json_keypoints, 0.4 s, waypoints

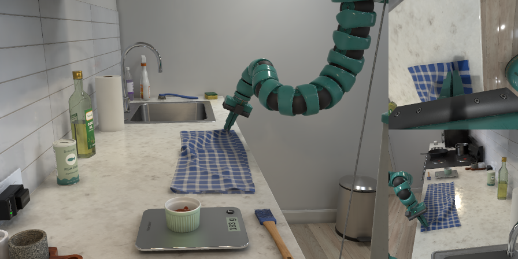R 146 -663 937, 23 -35 -91, -70 59 -40, 3. Camera 1352 334 1327, -69 -68 -25, -70 72 -2
{"arm": {"points": [119.1, -620.3, 1046.1, 154.0, -669.5, 941.7, 138.2, -656.1, 932.6]}}

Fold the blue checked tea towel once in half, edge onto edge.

{"arm": {"points": [118.8, -620.3, 1050.0, 166.4, -680.6, 953.1, 124.8, -645.3, 929.0]}}
